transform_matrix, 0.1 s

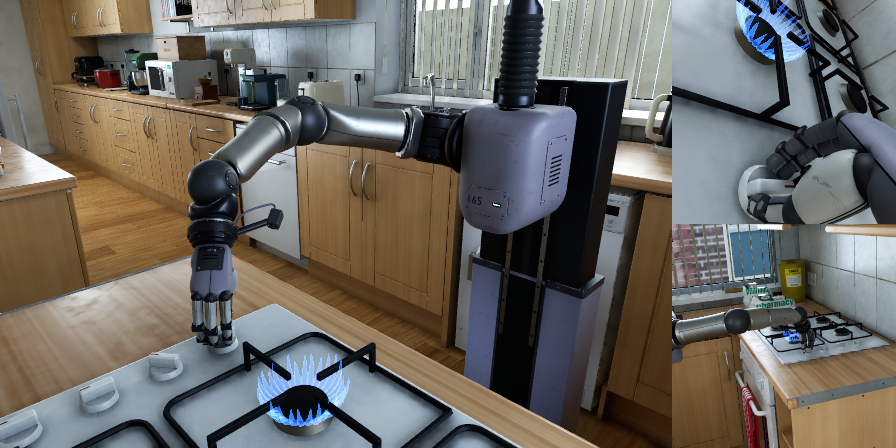R 632 -71 950, 0 0 -100, 62 78 0, 23, tips 12 19 105, 18 54 105, 3 54 106, -11 53 102. Camera 910 457 1306, -63 -70 -34, -73 68 -2
matrix: -0.781 0.624 -0.002 0.632 0.624 0.781 0.004 -0.071 0.004 0.002 -1.000 0.950; gripper: 0.023; thumb: 0.012 0.019 0.105; index: 0.018 0.054 0.105; middle: 0.003 0.054 0.106; ring: -0.011 0.053 0.102

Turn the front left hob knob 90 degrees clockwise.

matrix: -0.781 0.625 -0.002 0.631 0.625 0.781 0.004 -0.071 0.004 0.002 -1.000 0.950; gripper: 0.020; thumb: 0.013 0.020 0.105; index: 0.018 0.049 0.105; middle: 0.003 0.054 0.105; ring: -0.011 0.054 0.102
